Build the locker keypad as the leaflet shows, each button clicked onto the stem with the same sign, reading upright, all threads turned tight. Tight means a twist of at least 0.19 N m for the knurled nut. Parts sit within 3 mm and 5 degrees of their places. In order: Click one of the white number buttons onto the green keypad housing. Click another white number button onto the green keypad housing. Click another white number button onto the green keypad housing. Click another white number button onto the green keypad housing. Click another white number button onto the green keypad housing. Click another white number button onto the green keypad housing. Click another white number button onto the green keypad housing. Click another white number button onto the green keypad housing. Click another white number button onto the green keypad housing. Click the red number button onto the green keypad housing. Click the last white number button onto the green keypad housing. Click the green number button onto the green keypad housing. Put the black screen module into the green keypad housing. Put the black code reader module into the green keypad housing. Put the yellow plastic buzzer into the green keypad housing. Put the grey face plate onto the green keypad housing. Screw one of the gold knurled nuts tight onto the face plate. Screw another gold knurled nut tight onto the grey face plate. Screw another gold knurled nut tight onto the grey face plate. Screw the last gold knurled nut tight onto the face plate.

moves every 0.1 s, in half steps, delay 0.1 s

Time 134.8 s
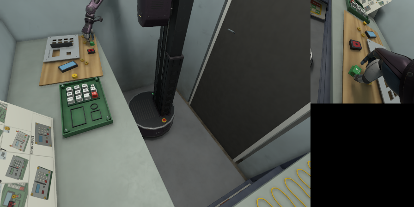C550 R385653525500600500472500404022t513516605i513563605m506537563r492534555l482533550e429571585

R501508498
hold
hold
hold
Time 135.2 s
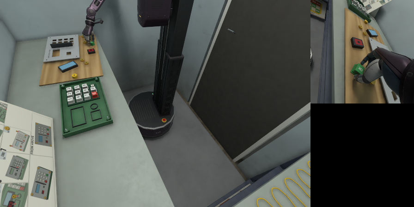C550 R385655525500600500472500404022t513516605i513563605m506537563r492534555l482533550e428572584

Rt500507500i500495500
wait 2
Rt500505500i500495500
Rt500505500
Rt500500499i500499500
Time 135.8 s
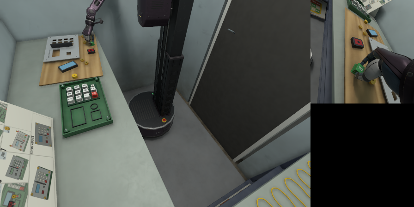C550 R385655525500600500472500404012t513523605i513558606m506537563r492534555l482533550e428571584

Rt500506498i500495498m500500499
Rt501511497i502489497m500500497r500500498l500500498
Rt501515496i502485496
Ri502486496m500500497r500500497
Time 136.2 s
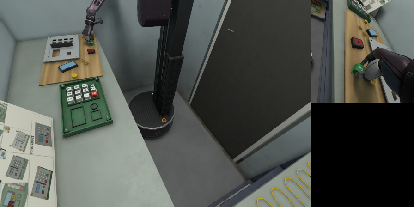C550 R385655525500600500472500404010t513524604i513557605m506537560r492534554l482533549e428571584

R504484499t501515496m500500497l501500498
R504458499r500500498
R504428493500492500500m500500497r500500498l500500498e511464516
R506408484500482500500r500500498l500500498
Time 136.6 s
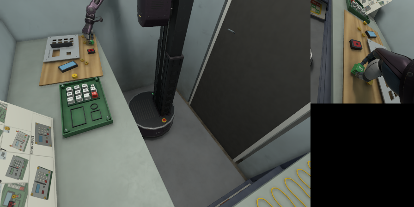C550 R385648525499600500473500404010t513524604i513556605m506537557r492533551l483533547e430568586

R508418469499466498500
R510450460501452498500m500500498r500500498l500500498
R511482451502444499500
R513496449500442500500
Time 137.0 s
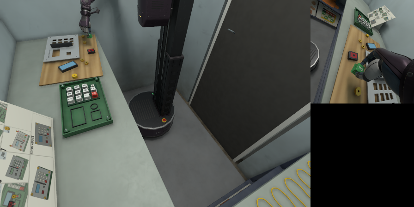C550 R387637519500600500502500400010t513524604i513556605m506537555r492533549l482533544e427565583

R515500448500440500500m500501498r499501499l500501499
R515500450500440500500e456510446
R513500451500440500500e457504443
R513500451500440500500
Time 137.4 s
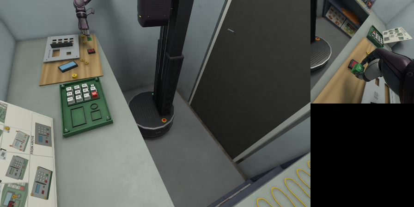C550 R389637509500600500541500409010t513524604i513556605m506538553r491534548l482534544e418567573

R513498449500440500500r500501499l500501499
R513498449502440499500
R515500450502440499500
R515500450500442500500
